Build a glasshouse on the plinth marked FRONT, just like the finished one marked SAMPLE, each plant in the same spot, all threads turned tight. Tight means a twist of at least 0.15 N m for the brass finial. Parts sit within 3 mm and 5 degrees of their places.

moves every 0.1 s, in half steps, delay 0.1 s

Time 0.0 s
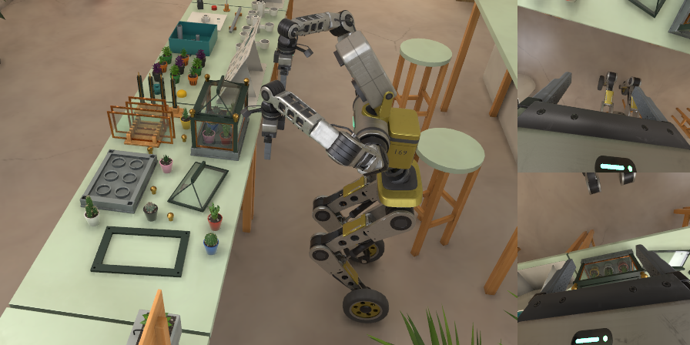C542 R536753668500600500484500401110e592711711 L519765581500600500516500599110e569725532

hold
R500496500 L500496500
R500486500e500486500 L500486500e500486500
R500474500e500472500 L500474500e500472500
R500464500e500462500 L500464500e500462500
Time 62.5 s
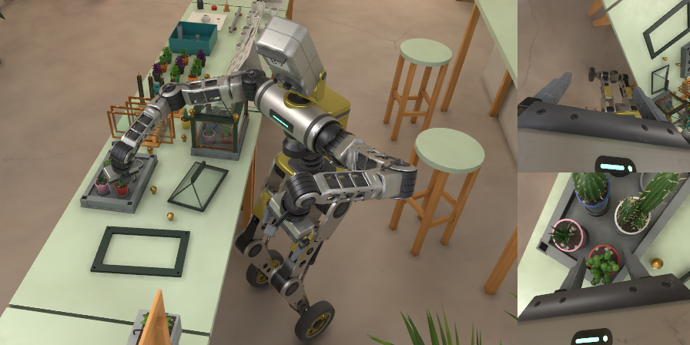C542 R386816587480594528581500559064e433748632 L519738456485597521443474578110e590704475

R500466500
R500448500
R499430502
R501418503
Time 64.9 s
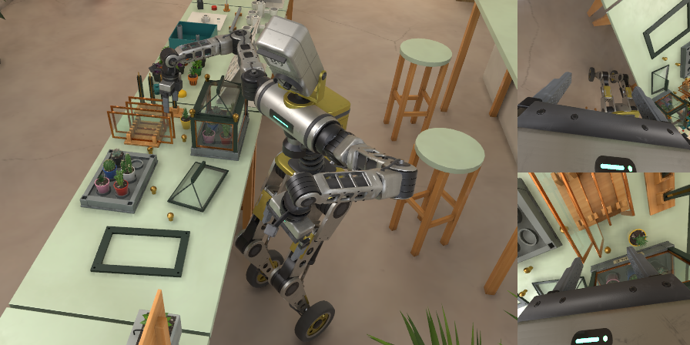C542 R425789681495600501528500596080e496730704 L519738456485597521443474578110e590704475

R533554576499486493500e529504502
R524558555500490496500e515512502
R515548531501494498500e506512501
R507532513
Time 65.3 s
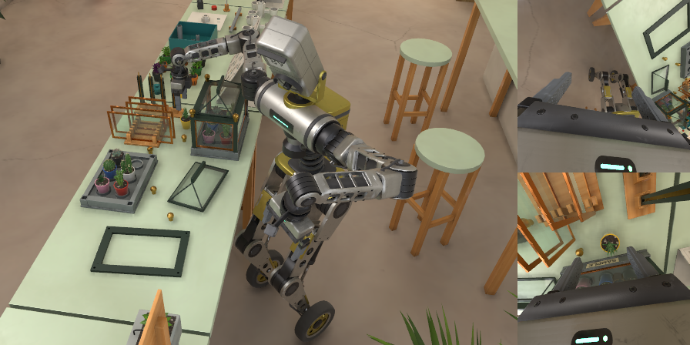C542 R433800698500600499517501599080e504731705 L519738456485597521443474578110e590704475

R503516504
hold
hold
hold
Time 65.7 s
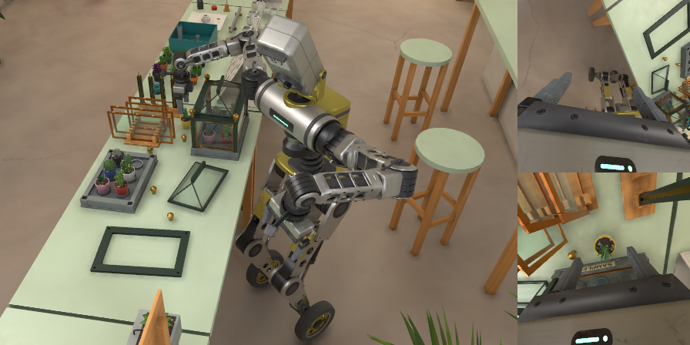C542 R434805700500600500516500599080e504731705 L519738456485597521443474578110e591704475

hold
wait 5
R503508499
R504522500
R507542499
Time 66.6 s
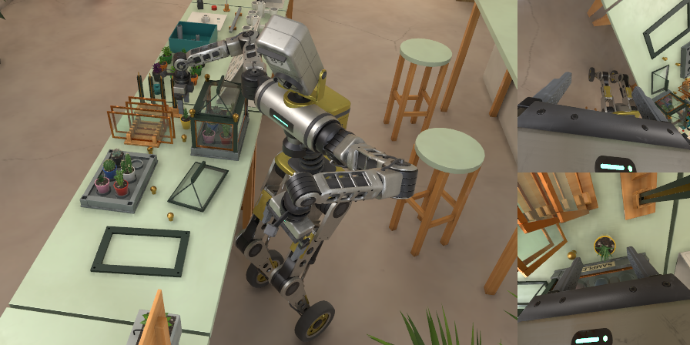C542 R435806700500600500516500599080e504731705 L519738456485597521443474578110e591704475

R507560499
R504564500e484514500
R502556501e484516500
R500536500e489512499 Le498504499
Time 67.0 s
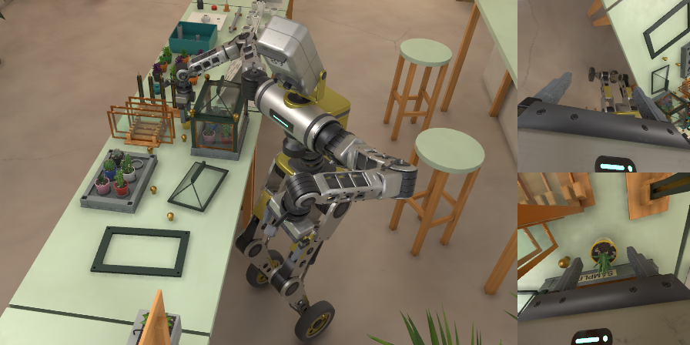C542 R436819700500600500516500599080e502733705 L519738456485597521443474578110e591704475

R500518500e494508499
R500508500
hold
hold
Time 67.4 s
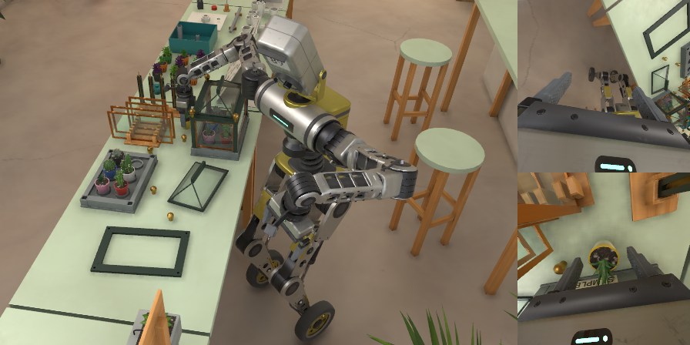C542 R436822700500600500516500599080e500735705 L519738456485597521443474578110e591704474

R500498500500500500460
R500500500500500500460
R500500500500500500460
R500500500500500500460
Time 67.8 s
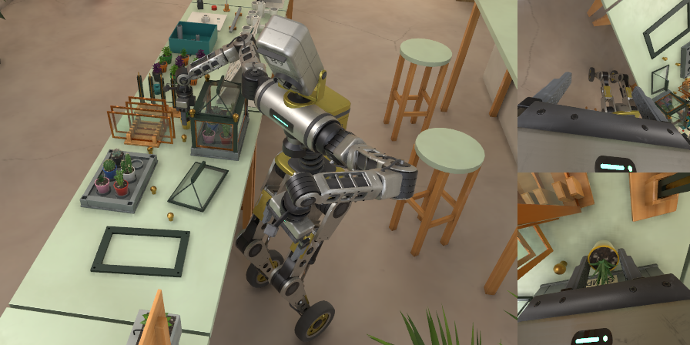C542 R436822700500600500516500599050e500735705 L519738456485597521443474578110e591704474

R500500500500500500490
R500500500500500500490
R500500500500500500490
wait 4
R500492500
R500480500
R500458500
R499436497
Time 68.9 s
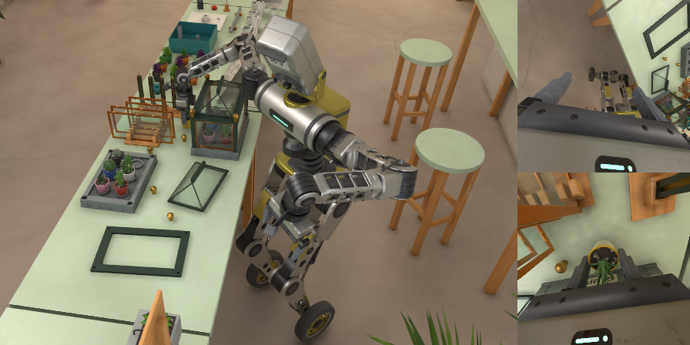C542 R436820700500600500516500599050e501734705 L519738456485597521443474578110e591704474

R494416490500496500500e516484500
R488404480501492498500e512488500
R478400462501488498500e489490499
R467404445498484499500
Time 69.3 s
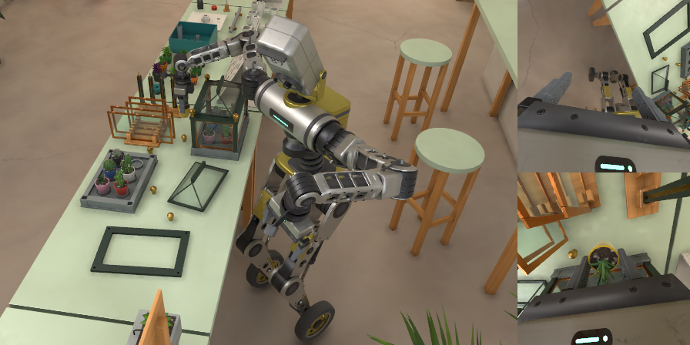C542 R434803698500600500513500599050e504731705 L519738456485597521443474578110e590704474

R458412428498480499500
R452426418500476500500
R447446410500472500500
R444466404500470500500e411512479
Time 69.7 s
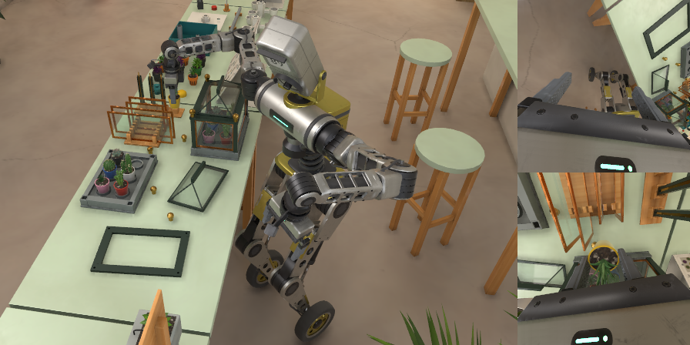C542 R426784683500600500499500600050e495729704 L519738456485597521443474578110e590705474

R440492399500470500500
R438514398500470500500
R440534399500470500500
R441546400499470502500
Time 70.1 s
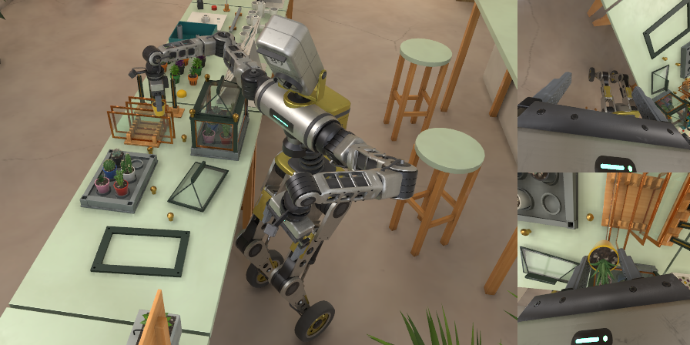C542 R413781662501600500476500597050e474730698 L519738456485597521443474578110e591704474

R444552404499472502500
R445556407499472502500
R447562410499472502500
R451566420499476502500
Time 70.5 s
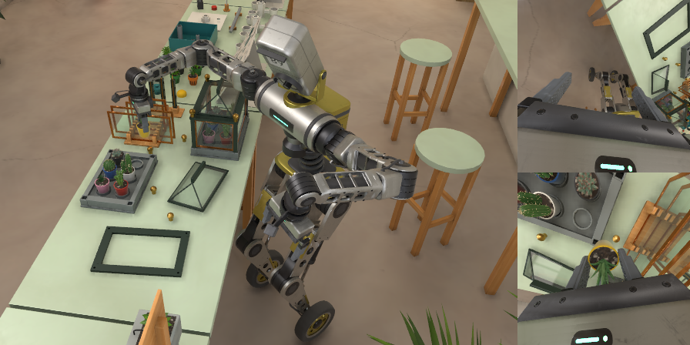C542 R400792640500600500455500589050e456734685 L519738456485597521443474578110e591704474

R463568440500482500500
R476566461500488500500
R487552481499494502500
R496534495
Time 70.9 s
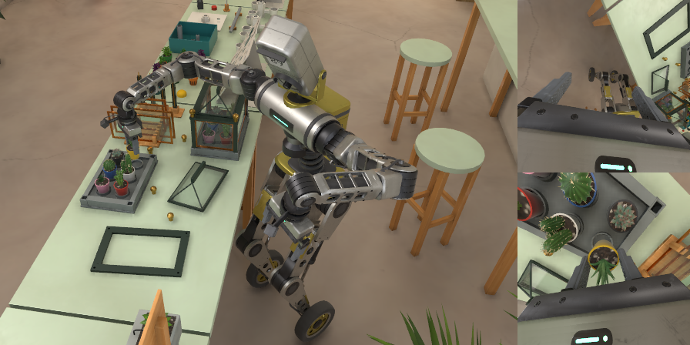C542 R392807626501600500443500582050e445740673 L519738456485597521443474578110e591704474

R499516502
hold
hold
hold
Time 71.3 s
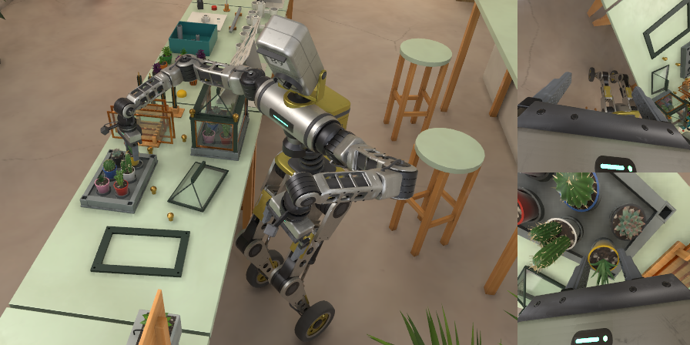C542 R391812625500600500442500581050e445741672 L519738456485597521443474578110e591704474

hold
R503500499
R506498501
R508500502
R506502501
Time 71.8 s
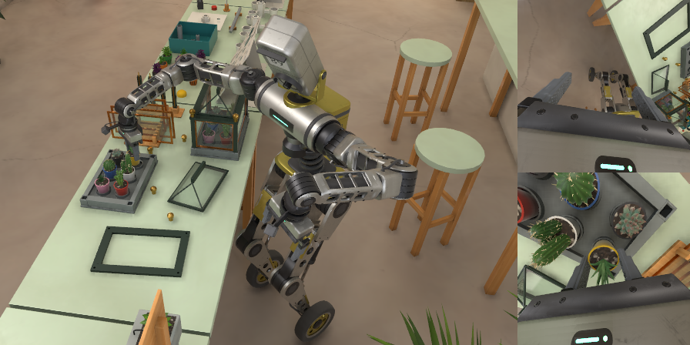C542 R392811626500600500442500581050e445741672 L519738456485597521443474578110e591704474

R504506500
R502508501
R502510501
R500510500
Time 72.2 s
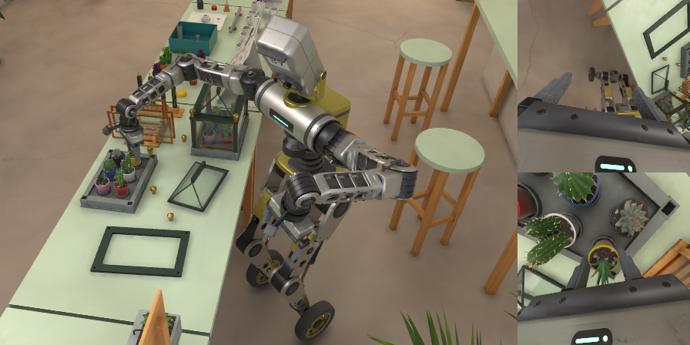C542 R393813626500600500442500581050e445741673 L519738456485597521443474578110e591704474

R500510500
R500510500
R500508500
R500508500
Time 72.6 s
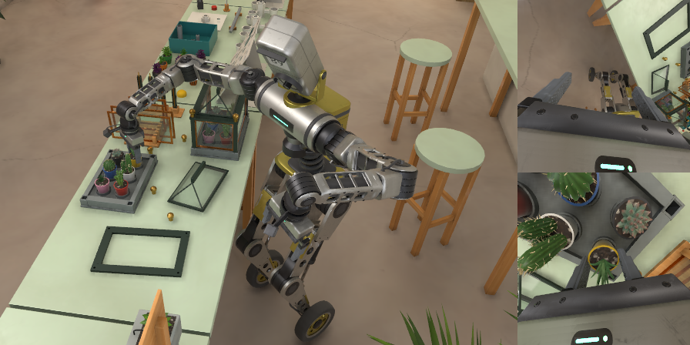C542 R393815626500600500442500581050e445742672 L519738456485597521443474578110e591704474

R500506500
hold
hold
R500504500500498500514
hold
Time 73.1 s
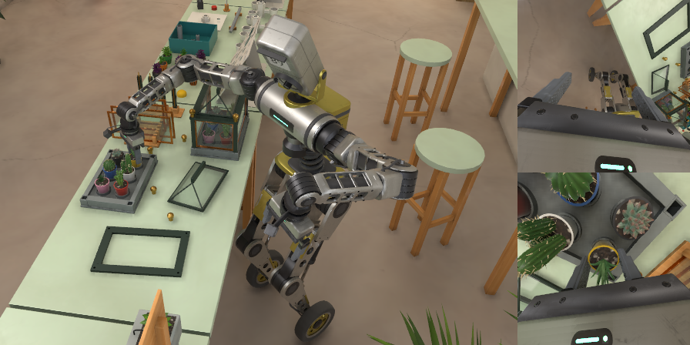C542 R393816626500600500442500581050e445742672 L519738456485597521443474578110e591704474

R500502500500500500500
hold
hold
hold
R500490500
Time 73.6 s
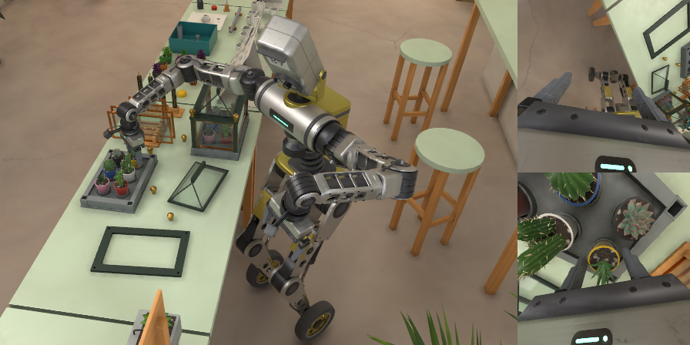C542 R393816626500600500442500581064e445742672 L519738456485597521443474578110e591704474

R500478500
R500458500
R500440500
R499422502500502500500
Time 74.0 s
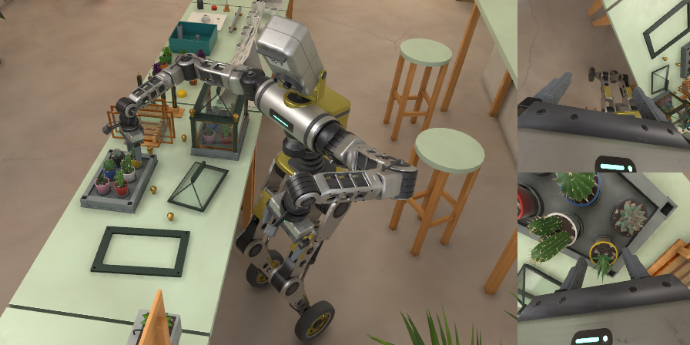C542 R393810626500600500442500581064e446741673 L519738456485597521443474578110e591704474

R497412505499506502500
R489418515498520503500
R478432531495536509466
R463454553494556515500
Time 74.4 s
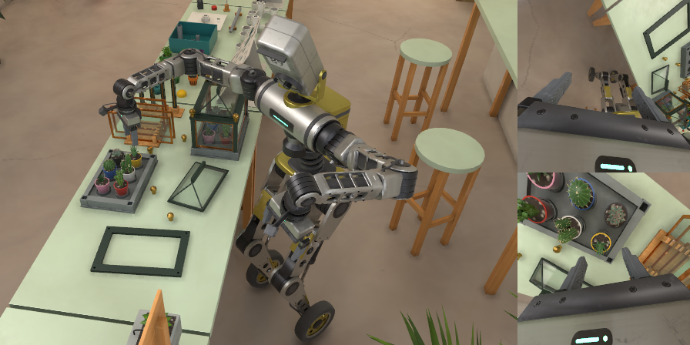C542 R391792628497600498451500587064e447737676 L519738456485597521443474578110e591704474

R453474575494574519500
R451486592496582523500
R453490604501582523500
R459490613503580523500
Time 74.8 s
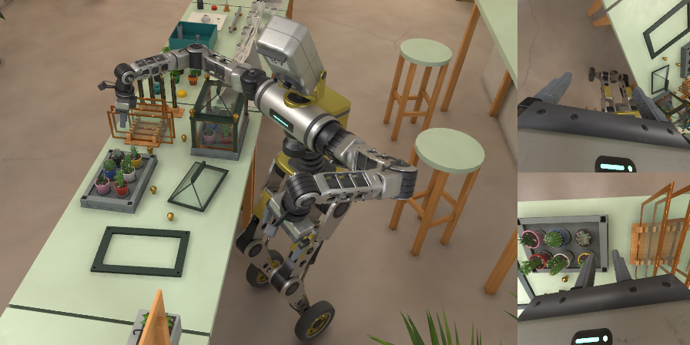C542 R382786646481598501504500600030e453735682 L519738456485597521443474578110e591704474

R468490618506576522500
R481490620510572519500
R490490620511570518500
R500492622513568514500
